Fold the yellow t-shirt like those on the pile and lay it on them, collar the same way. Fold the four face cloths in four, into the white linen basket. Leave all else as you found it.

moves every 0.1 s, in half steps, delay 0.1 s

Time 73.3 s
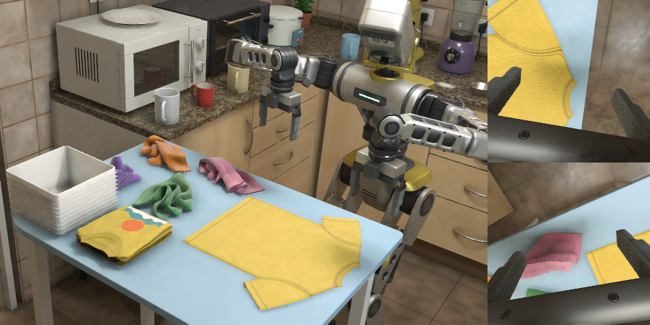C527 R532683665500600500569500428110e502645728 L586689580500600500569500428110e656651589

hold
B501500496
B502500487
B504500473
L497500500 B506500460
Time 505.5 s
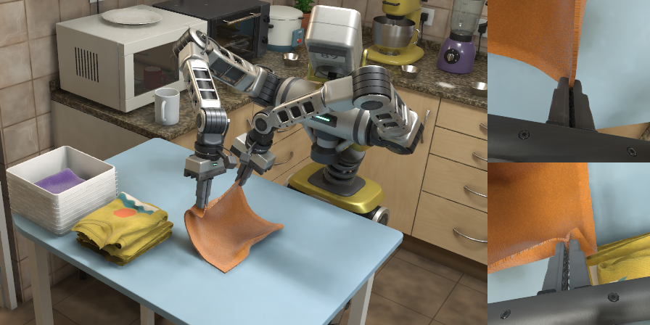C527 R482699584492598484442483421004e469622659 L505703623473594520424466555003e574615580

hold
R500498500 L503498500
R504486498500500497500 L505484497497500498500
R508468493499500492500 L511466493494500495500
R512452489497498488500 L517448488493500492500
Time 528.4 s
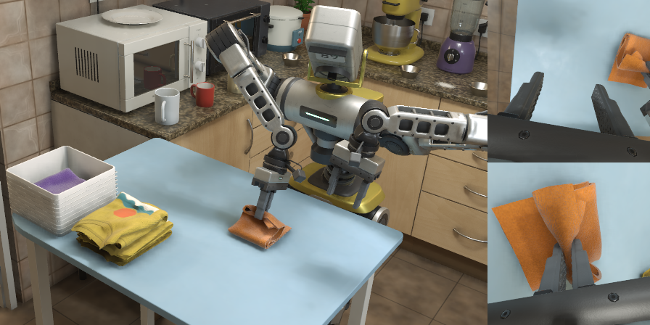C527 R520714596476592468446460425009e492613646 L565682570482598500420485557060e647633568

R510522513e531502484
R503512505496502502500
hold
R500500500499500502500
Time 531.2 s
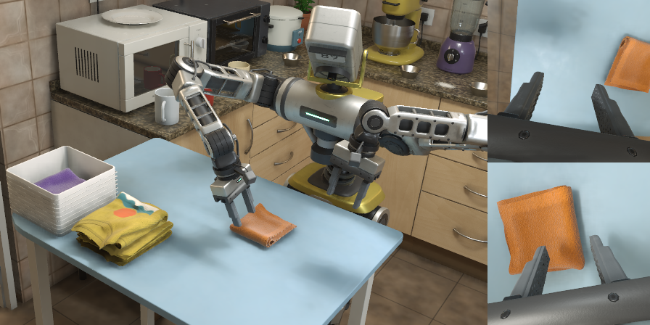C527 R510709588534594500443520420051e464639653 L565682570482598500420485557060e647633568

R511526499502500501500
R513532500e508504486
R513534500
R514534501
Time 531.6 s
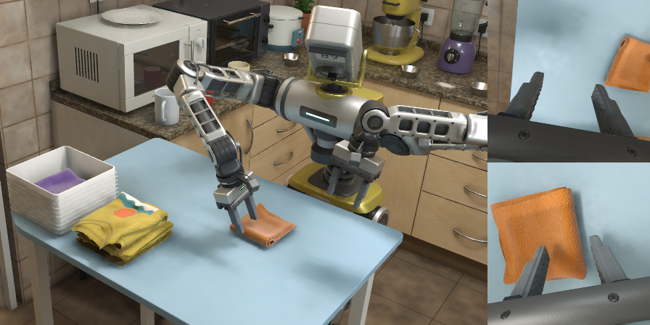C527 R512715588533594500443520421051e465640651 L565682570482598500420485557060e647633568

R513528500500502500500
R508518499
R503508500
hold
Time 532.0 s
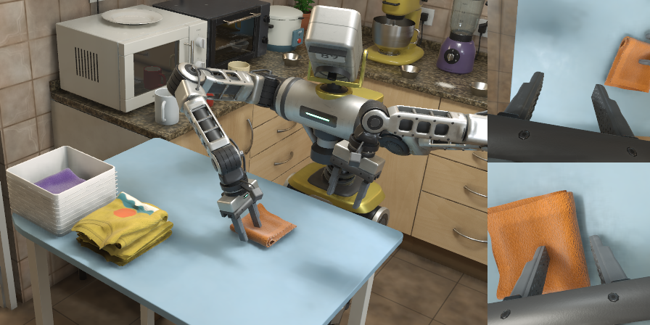C527 R514720588533594500442520421051e466642649 L565682570482598500420485558060e647633568

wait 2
R500502500
R503504500
R503506500
R503508500
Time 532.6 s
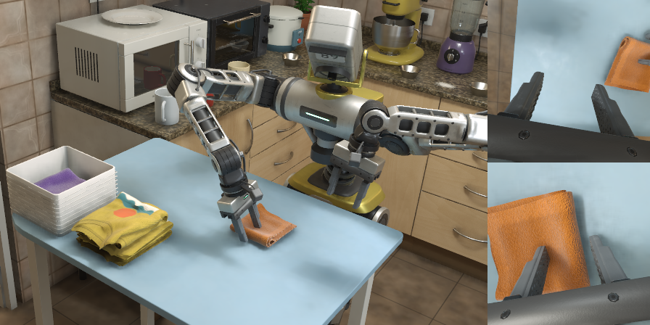C527 R514720588533594500442520421051e466643649 L565682570482598500420485557060e647633568

R503508500
R503508500
hold
hold
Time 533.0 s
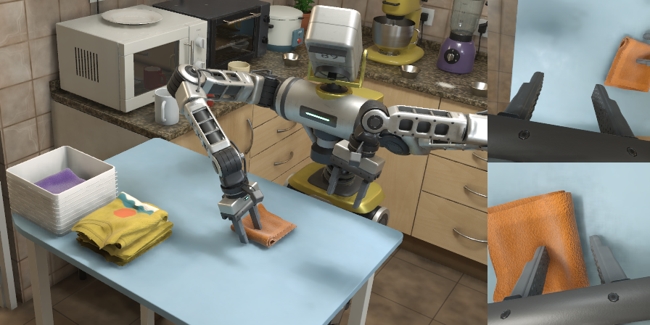C527 R515721588533594500442520421050e466643648 L565682570482598500420485558060e647633568

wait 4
R503506502502500497496
R505506504504500495492
R505504504505500497500
R505504504505498497496
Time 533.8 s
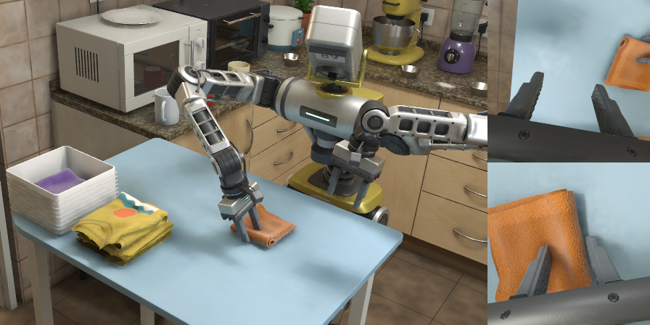C527 R515721588534594501442522421043e466644648 L565682570482598500420485557060e647633568

R505506507505498497500
R505504507505500497493
R507506508507500495500
R503504505505500497497
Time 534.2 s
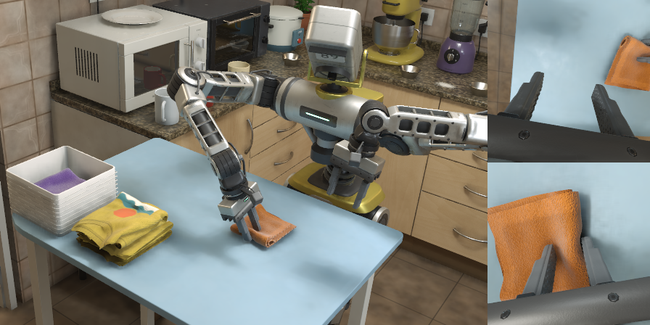C527 R515721589536593504443526422032e466645648 L565682570482598500420485557060e647633568

R503504505
R503504505501500498495
R505502507
hold
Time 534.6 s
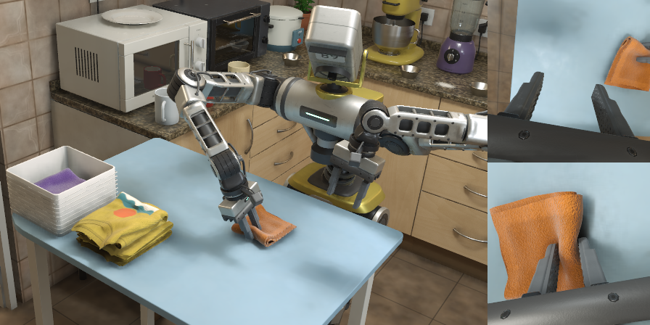C527 R516721590538592506444529423025e466645648 L565682570482598500420485557060e647633568

hold
hold
R502504501500500500490
hold
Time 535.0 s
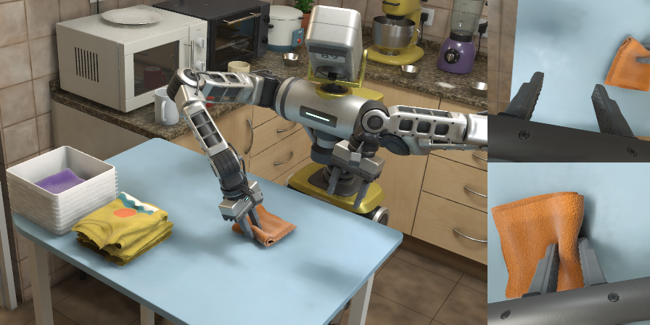C527 R517721591538592507444529423017e466645648 L565682570482598500420485557060e647633568

R500504500500500500495
hold
hold
R498506499500500500493
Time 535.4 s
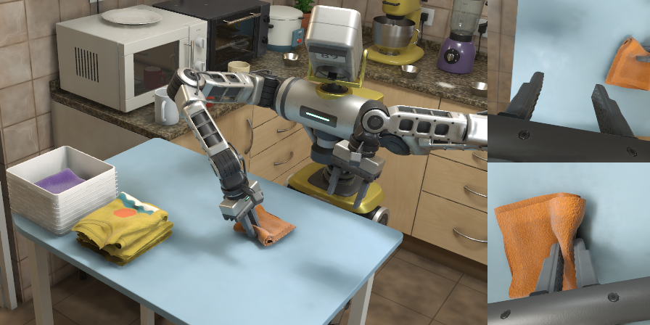C527 R517721591539592507444529423014e466645648 L565682570482598500420485558060e647633568

R498506499499500502493
R497506500499500502494
R497506500500500500494
R498506499502500501494
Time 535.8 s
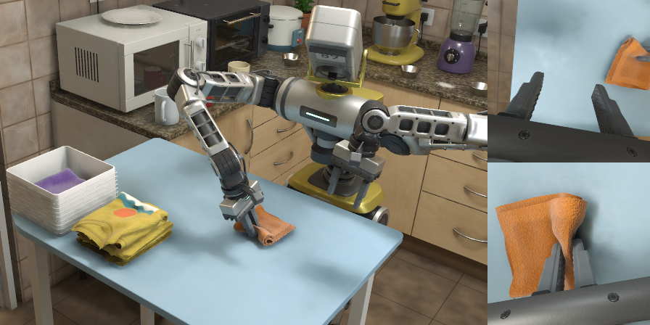C527 R517721591539592507444529422011e466645648 L565682570482598500420485558060e647633568

hold
hold
hold
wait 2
R500490503496502502500
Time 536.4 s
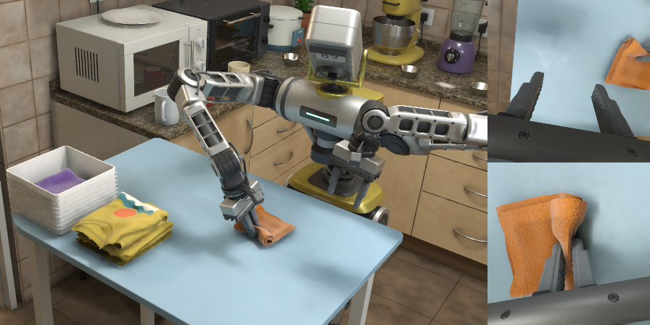C527 R517721591538592507444530422011e466645648 L565682570482598500420485558060e647633568

R504470508493504505500
R507446511489506507500
R508428512489508507500
R504420511491512508500
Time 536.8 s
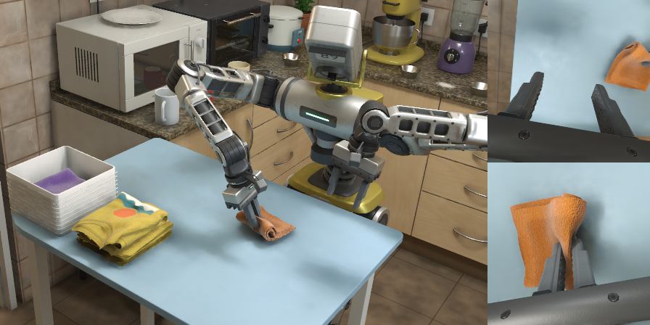C527 R518713592535594501441523423010e465640651 L565682570482598500420485557060e647633568

R498420512491516508500e506436538
R493420512493518509500
R488422516493520509500
R483432515494520508500
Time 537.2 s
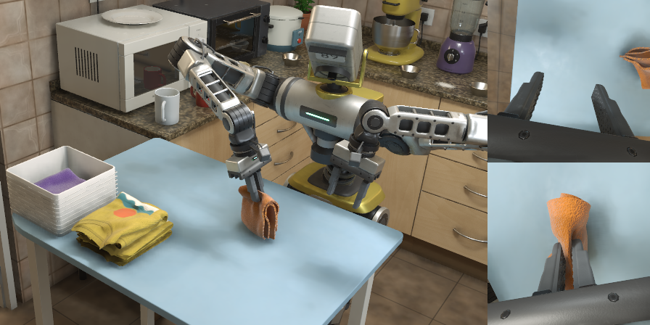C527 R517696595529595491431514429010e466627659 L565682570482598500420485558060e647633568

R476444514495522506500
R466452511496522505500
R456458511498524503500
R443462511499524502500
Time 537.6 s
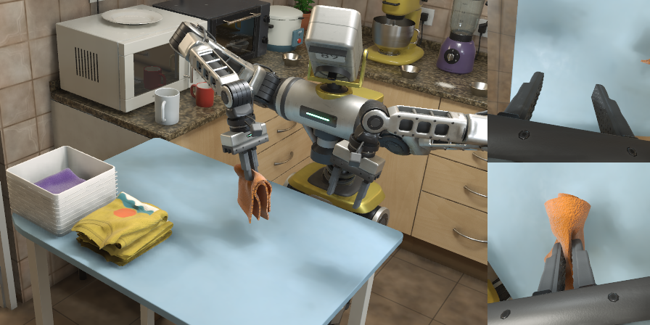C527 R511684598523596484421509440010e466620669 L565682570482598500420485557060e647633568

R434464509499524502500e492490545
R427466505498522503500e492492545
R421468503498522503500e490498541
R415472504499524502500e488504537
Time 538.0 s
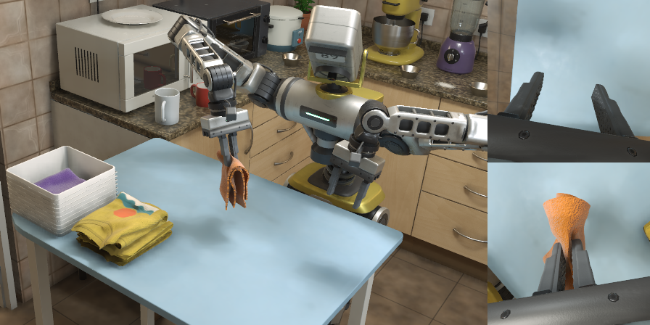C527 R497676600519596479412507453010e464618678 L565682570482598500420485557060e647633568

R412472504499524502500e491506534
R412474504498522503500e492506529
R415474504498522503500e493504525
R417476505498524503500e495502522
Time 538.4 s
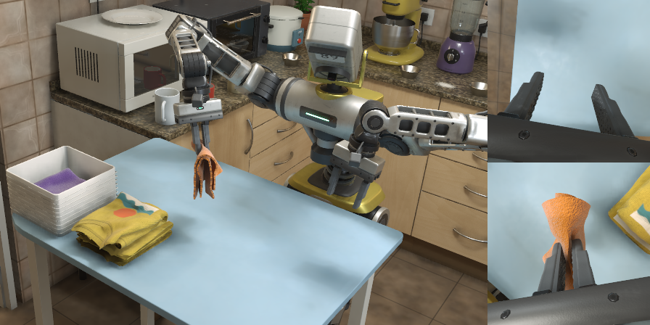C527 R479670601515596475406506468010e461619685 L565682570482598500420485557060e647633568

R421476506498526503500
R424476506498526503500
R425476507498528503500
R425476507496530505500
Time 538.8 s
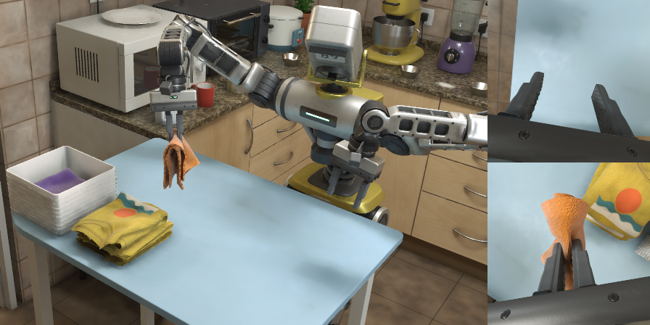C527 R462665602508595471401504485010e460620689 L565682570482598500420485557060e647633568

R425476507498530506500
R424476506498530506500
R424476506498530503500
R424478508498530503500e497506495
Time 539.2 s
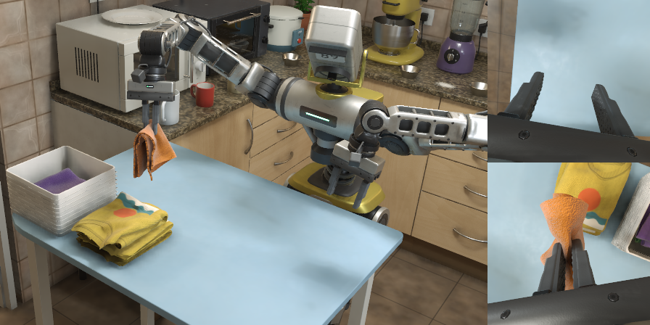C527 R446660603499595468400501506010e460620691 L565682570482598500420485557060e647633568

R424482508498532506500
R424486506498532506500
R424488506498530506500
R423492507498528503500
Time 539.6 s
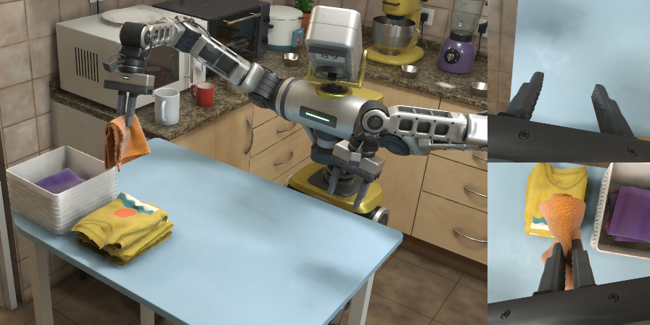C527 R430656605489594468404499527010e460621689 L565682570482598500420485557060e647633568

R424496508496526502500
R424500508496522499500e489522478
R424504508494518498500
R421508509494516495500
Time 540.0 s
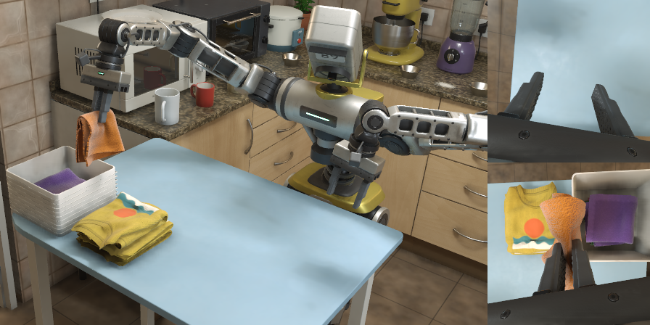C527 R414656607484593468410500543010e459624684 L565681570482598500420485558060e647633568

R424510508492516494500
R441508507493512497500
R458506505496510499500
R478502502
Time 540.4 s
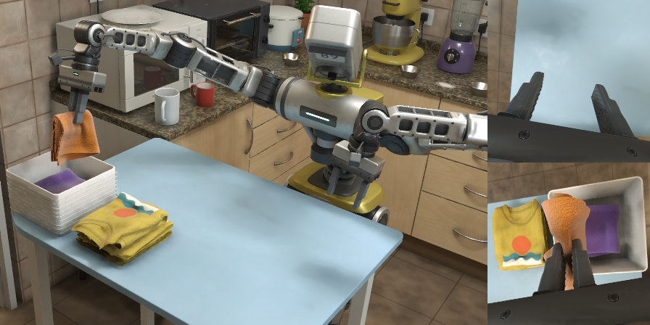C527 R399658608485592465414505550010e457629676 L565682570482598500420485557060e647633568

hold
R500500500498502499500
hold
hold
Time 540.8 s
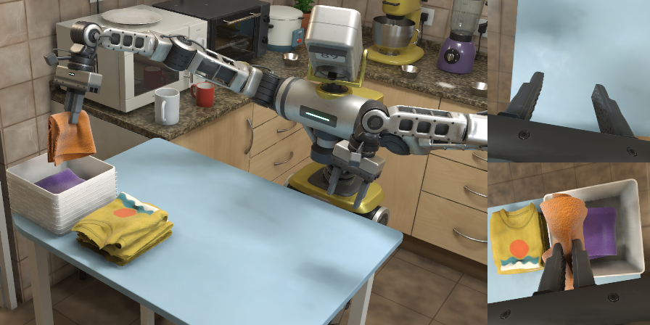C527 R398658609484592465415505552010e458630674 L565682570482598500420485557060e647633568

hold
hold
hold
hold
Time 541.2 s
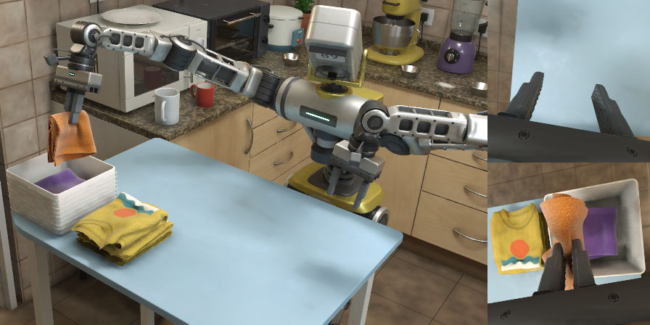C527 R398658609484592464415505552010e458630674 L565682570482598500420485557060e647633568

R498510499500502497500
R500524497499502494500
R499538494499500492500
R503544493499498489500
R510546490497498488500
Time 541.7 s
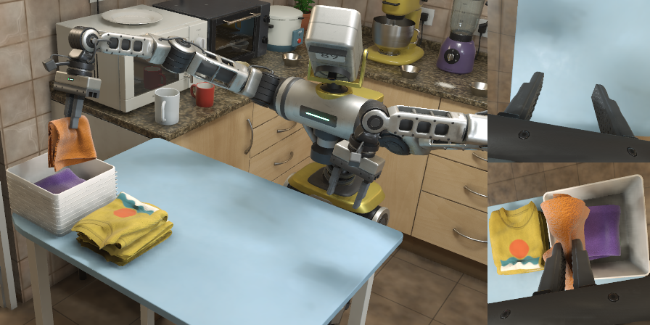C527 R398663608487593464415508552010e457632673 L565682570482598500420485557060e647633568

R516548490496500486500
R519548489494500485500
R520546488494500485500
R516544490494500488500
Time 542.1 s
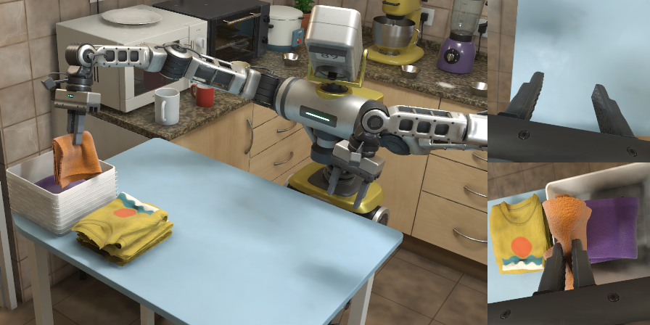C527 R400673606496592462415517550010e454637675 L565682570482598500420485558060e647633568

R508542496496500492500
R492542507500500497500
R480540512503500502500
R472538516507500508500
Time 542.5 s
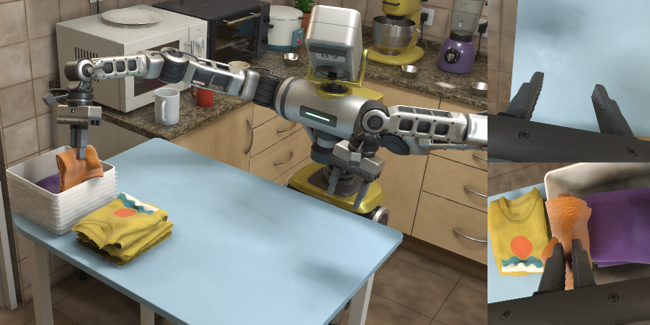C527 R402682605501592460416523550010e453641677 L565682570482598500420485557060e647633568

R469534519510502510500
R467532519510506513500
R464530520510506513500
R463530521512506514500
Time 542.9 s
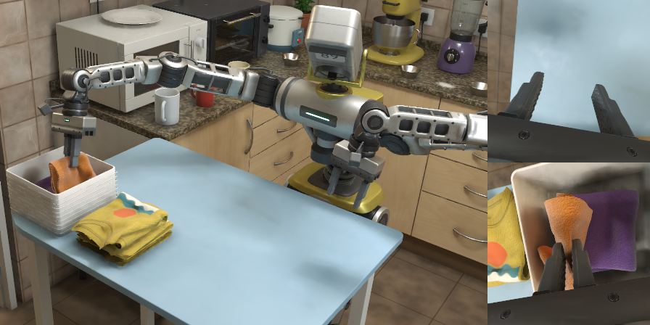C527 R395690609494594466416514552010e452644676 L565682570482598500420485557060e647633568

R463528521512508517500
R464526522511510519500
R464522522509508517500
R472518519507506513500
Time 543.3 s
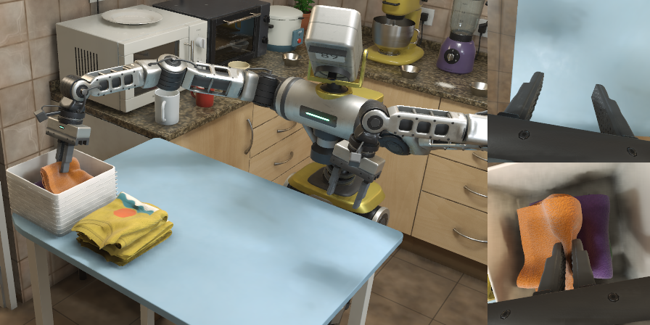C527 R388696613482595474418500557010e452646676 L565682570482598500420485557060e647633568

R479512514505504509500
R488506508505504507500
R495502503502502504500
hold
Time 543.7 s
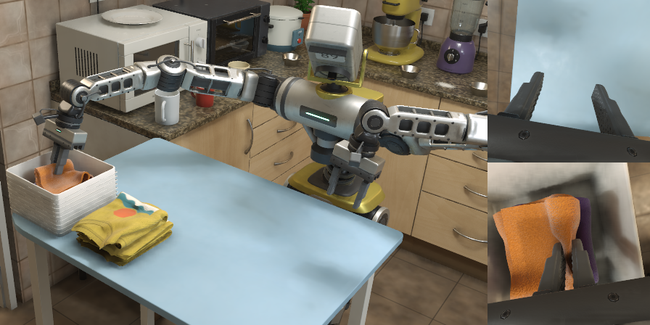C527 R383699617475594478420492559010e451647676 L565682570482598500420485557060e647633568

hold
hold
hold
R497484500500500500524
R498468503500502500533
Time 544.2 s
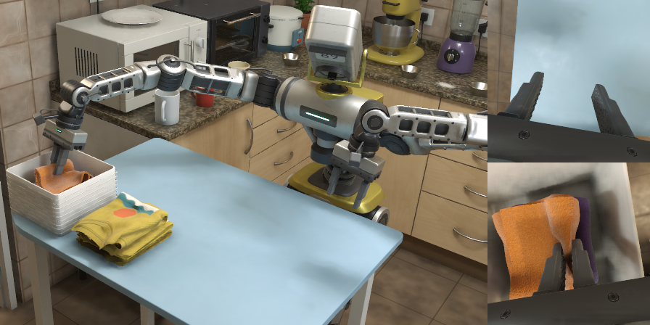C527 R383699617475594478420492559010e451646677 L565682570482598500420485557060e647633568

R508450506499500502500
R520438511499498502508
R525430517497498500500
R527430517496500499507
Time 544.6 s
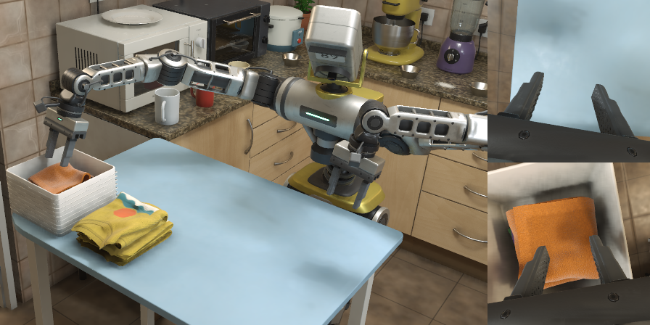C527 R385689618474594477419492559050e452642680 L565682570482598500420485557060e647633568

R531434519494500498500
R535440523494500498505
R539460528496500499500
R542480528496500499500
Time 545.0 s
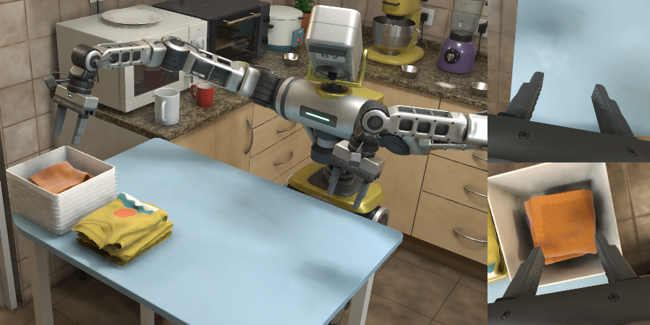C527 R391675622475593473419495559062e452635690 L565682570482598500420485557060e647633568

R545492531
R545496533500500497507
R547496537
R548498539500500497500
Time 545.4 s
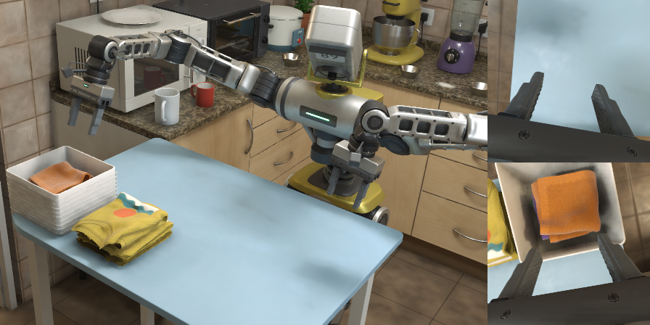C527 R401672629475593471419497559069e453635704 L565682570482598500420485557060e647633568

R552498541
R556498542498498499506
R559500545
R561500549500500497500
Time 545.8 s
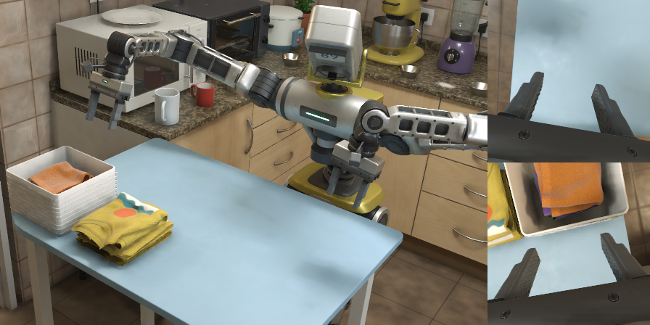C527 R412671637476593470419498559075e455639717 L565682570482598500420485557060e647633568

R564500551
R561500552500500497505
R550500543
R536500532
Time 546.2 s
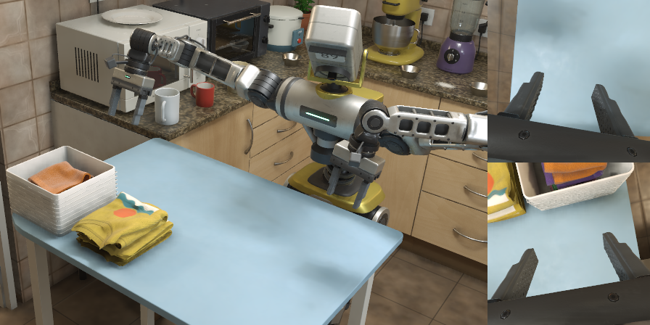C527 R423671647477593470419499559080e457648728 L565682570482598500420485557060e647633568

R519500515
R506500505
hold
hold
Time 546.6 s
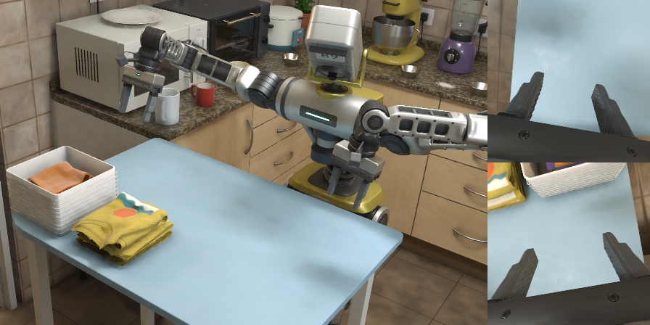C527 R430671652477593470419499559080e459651732 L565682570482598500420485557060e647633568

hold
hold
hold
hold
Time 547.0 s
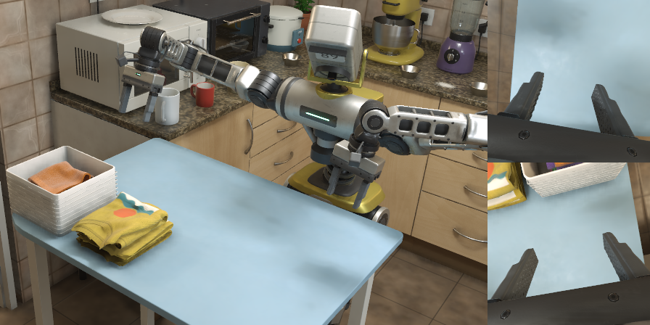C527 R430671652478593470419499559080e459651732 L565682570482598500420485557060e647633568

hold
hold
hold
hold
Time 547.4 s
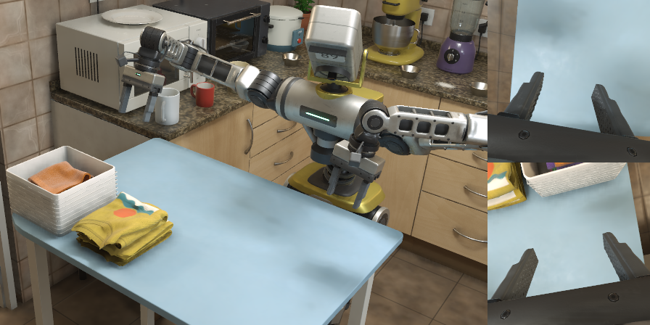C527 R430671652478593470419499559080e459651732 L565682570482598500420485557060e647633568

done
